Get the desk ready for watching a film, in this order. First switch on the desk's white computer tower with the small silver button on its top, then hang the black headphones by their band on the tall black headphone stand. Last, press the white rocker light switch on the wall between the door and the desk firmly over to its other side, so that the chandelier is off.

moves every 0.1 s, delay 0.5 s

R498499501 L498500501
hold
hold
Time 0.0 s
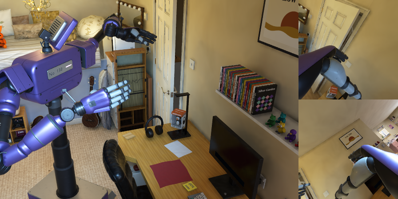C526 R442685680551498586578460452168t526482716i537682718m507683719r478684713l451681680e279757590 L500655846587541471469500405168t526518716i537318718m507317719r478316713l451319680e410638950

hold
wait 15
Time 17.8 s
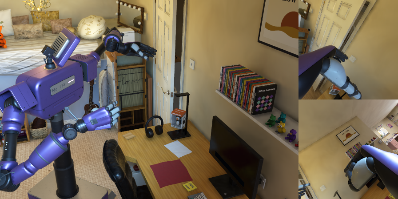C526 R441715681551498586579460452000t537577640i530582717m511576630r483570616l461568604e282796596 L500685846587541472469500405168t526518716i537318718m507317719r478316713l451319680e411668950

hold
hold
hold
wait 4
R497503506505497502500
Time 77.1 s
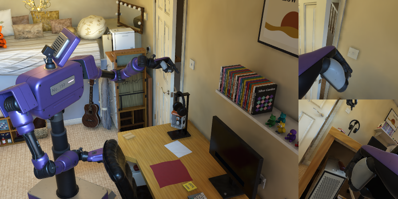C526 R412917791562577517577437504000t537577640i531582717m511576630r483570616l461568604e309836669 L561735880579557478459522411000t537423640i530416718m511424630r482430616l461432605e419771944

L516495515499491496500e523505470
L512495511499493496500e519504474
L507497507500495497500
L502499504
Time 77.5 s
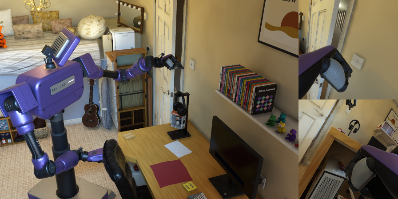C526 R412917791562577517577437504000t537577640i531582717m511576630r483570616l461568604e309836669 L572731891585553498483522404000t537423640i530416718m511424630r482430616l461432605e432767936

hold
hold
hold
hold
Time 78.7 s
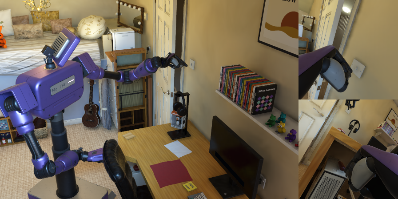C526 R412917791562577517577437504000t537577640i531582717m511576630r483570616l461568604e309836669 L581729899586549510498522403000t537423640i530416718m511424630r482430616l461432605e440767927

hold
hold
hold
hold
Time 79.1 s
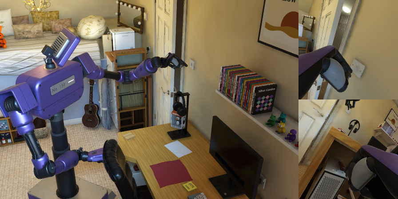C526 R412917791562577517577437504000t537577640i531582717m511576630r483570616l461568604e309836669 L581728899586549510498522403000t537423640i530416718m511424630r482430616l461432605e440767927

hold
hold
hold
hold
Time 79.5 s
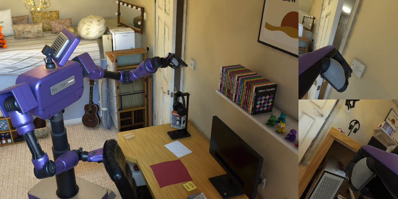C526 R412917791562577517577437504000t537577640i531582717m511576630r483570616l461568604e309836669 L581729899586549510498522403000t537423640i530416718m511424630r482430616l461432605e440767927

hold
hold
hold
hold
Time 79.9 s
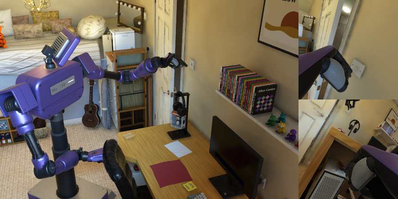C526 R412917791562577517577437504000t537577640i531582717m511576630r483570616l461568604e309836669 L581729899586549510498522403000t537423640i530416718m511424630r482430616l461432605e440767927

hold
hold
hold
hold
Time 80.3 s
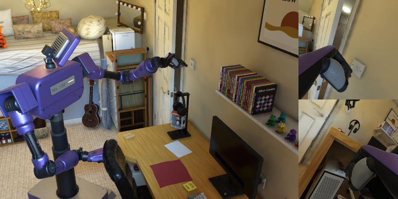C526 R412917791562577517577437504000t537577640i531582717m511576630r483570616l461568604e309836669 L581729899586549510498522403000t537423640i530416718m511424630r482430616l461432605e440767927

hold
hold
hold
hold
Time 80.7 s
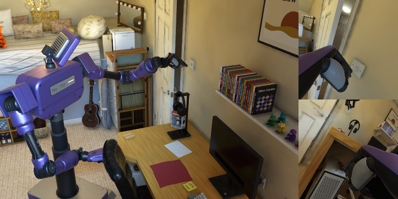C526 R412917791562577517577437504000t537577640i531582717m511576630r483570616l461568604e309836669 L581729899586549510498522403000t537423640i530416718m511424630r482430616l461432605e440767927

hold
hold
hold
L503499502
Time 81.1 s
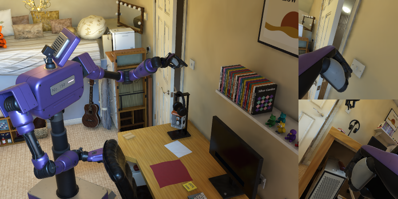C526 R412917791562577517577437504000t537577640i531582717m511576630r483570616l461568604e309836669 L581729899586549510498522403000t537423640i530416718m511424630r482430616l461432605e440767927

L508498504
L511498505
L511498505
L509498505
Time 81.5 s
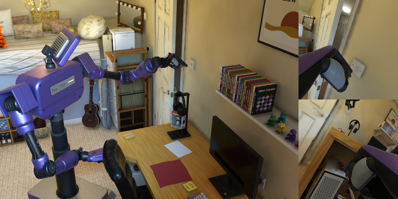C526 R412917791562577517577437504000t537577640i531582717m511576630r483570616l461568604e309836669 L581729899586549510498522403000t537423640i530416718m511424630r482430616l461432605e440767927

L507499504
L505499503
L505499503
L505499503
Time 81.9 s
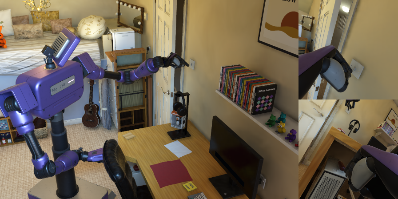C526 R412917791562577517577437504000t537577640i531582717m511576630r483570616l461568604e309836669 L584728900586550510498522403000t537423640i530416718m511424630r482430616l461432605e441767925

L507499503
L507499502i499496501
L506499501
L502499499i499494502
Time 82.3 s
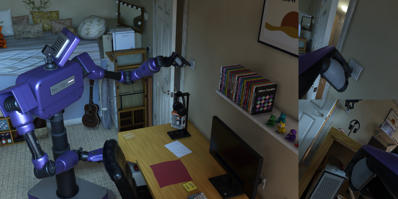C526 R412917791562577517577437504000t537577640i531582717m511576630r483570616l461568604e309836669 L588728901586550510498522403000t537423640i530418717m511424630r482430616l461432605e443767923

L495499498i499494502e506501492
L485499495i499493502
L474499493i500497501
L464498490i500499500
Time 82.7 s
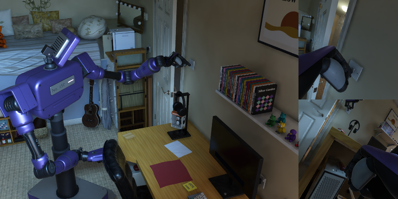C526 R412917791562577517577437504000t537577640i531582717m511576630r483570616l461568604e309836669 L588728902586550510498522403000t537423640i531420717m511424630r482430616l461432605e443767923

L460499489i500499500e498505499
L461501490e499504498
L464500491e502505494
L469500492i499497501e504505491
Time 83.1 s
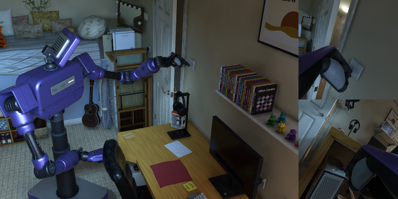C526 R412917791562577517578437504000t537577640i531582717m511576630r483570616l461568604e309837669 L585728900587549510498522403000t537423640i530417718m511424630r482430616l461432605e442767925

L474500493e506504490
L480500496
L486500498
L492500500
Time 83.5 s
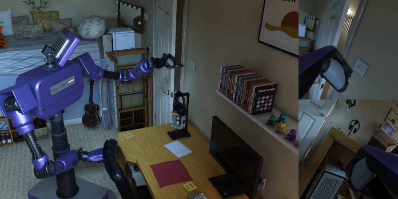C526 R412917791562577517577437504000t537577640i531582717m511576630r483570616l461568604e309836669 L568727894587548509498523403000t537423641i531419717m511424630r482430616l461432605e437768930

hold
hold
hold
hold
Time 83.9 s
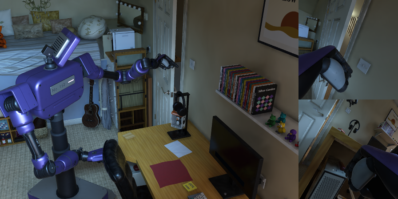C526 R412917791562577517577437504000t537577640i531582717m511576630r483570616l461568604e309836669 L558728891587548509498523403000t537423640i530418717m511424630r482430616l461432605e435769931

hold
L497498502
hold
hold
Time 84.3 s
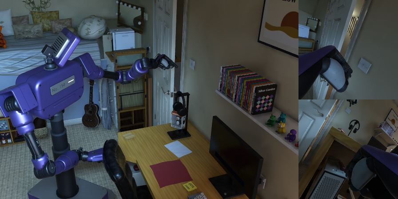C526 R412917791562577517577437504000t537577640i531582717m511576630r483570616l461568604e309836669 L557728891587549510498522403000t537423640i530418717m511424630r482430616l461432605e435769931

hold
L499500501
hold
hold
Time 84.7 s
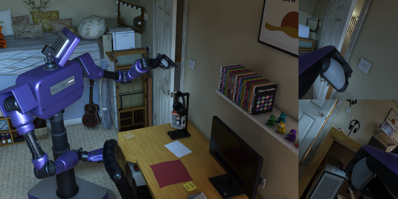C526 R412917791562577517577437504000t537577640i531582717m511576630r483570616l461568604e309836669 L557727891586549510498522403000t537423640i530418717m511424630r482430616l461432605e435769931

hold
hold
hold
hold
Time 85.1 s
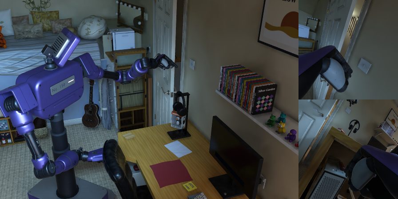C526 R412917791562577517577437504000t537577640i531582717m511576630r483570616l461568604e309836669 L557728891586549510498522403000t537423640i530418717m511424630r482430616l461432605e435769931

hold
hold
hold
hold
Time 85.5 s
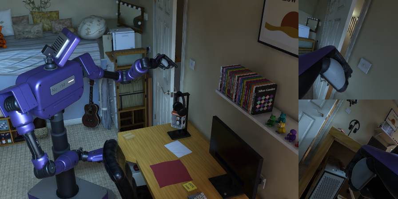C526 R412917791562577517577437504000t537577640i531582717m511576630r483570616l461568604e309836669 L557728891586549510498522403000t537423640i530418717m511424630r482430616l461432605e435769931

hold
hold
hold
hold
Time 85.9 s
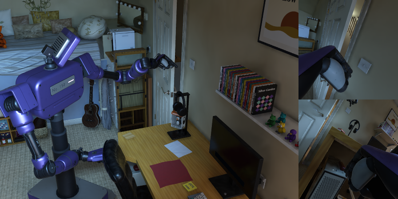C526 R412917791562577517577437504000t537577640i531582717m511576630r483570616l461568604e309836669 L557728891586549510498522403000t537423640i530418717m511424630r482430616l461432605e435769931

hold
hold
hold
hold
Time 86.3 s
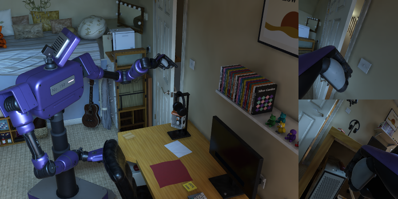C526 R412917791562577517577437504000t537577640i531582717m511576630r483570616l461568604e309836669 L557728891586549510498522403000t537423640i530418717m511424630r482430616l461432605e435769931

hold
hold
hold
hold
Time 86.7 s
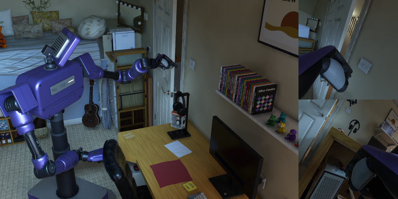C526 R412917791562577517577437504000t537577640i531582717m511576630r483570616l461568604e309836669 L557728891586549510498522403000t537423640i530418717m511424630r482430616l461432605e435769931

hold
hold
hold
hold
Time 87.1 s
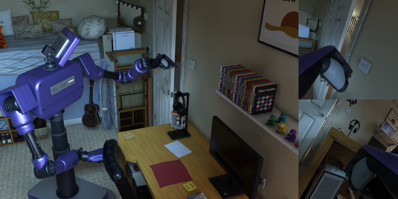C526 R412917791562577517577437504000t537577640i531582717m511576630r483570616l461568604e309836669 L557728891586549510498522403000t537423640i530418717m511424630r482430616l461432605e435769931

hold
hold
hold
hold
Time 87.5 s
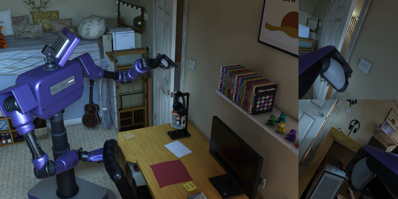C526 R412917791562577517577437504000t537577640i531582717m511576630r483570616l461568604e309836669 L557728891586549510498522403000t537423640i530418717m511424630r482430616l461432605e435769931

hold
hold
hold
hold
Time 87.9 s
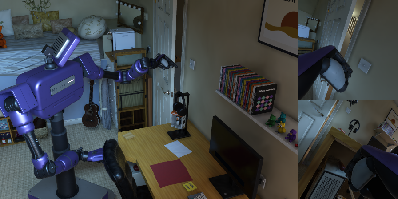C526 R412917791562577517577437504000t537577640i531582717m511576630r483570616l461568604e309836669 L557728891586549510498522403000t537423640i530418717m511424630r482430616l461432605e435769931

hold
hold
hold
hold
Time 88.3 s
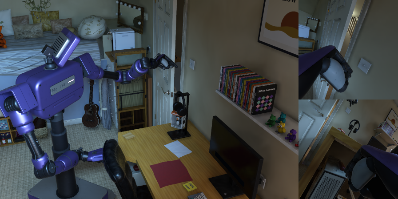C526 R412917791562577517577437504000t537577640i531582717m511576630r483570616l461568604e309836669 L557728891586549510498522403000t537423640i530418717m511424630r482430616l461432605e435769931

hold
hold
hold
hold
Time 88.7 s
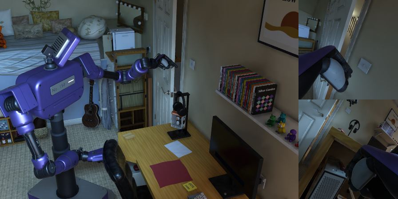C526 R412917791562577517577437504000t537577640i531582717m511576630r483570616l461568604e309836669 L557728891586549510498522403000t537423640i530418717m511424630r482430616l461432605e435769931

done
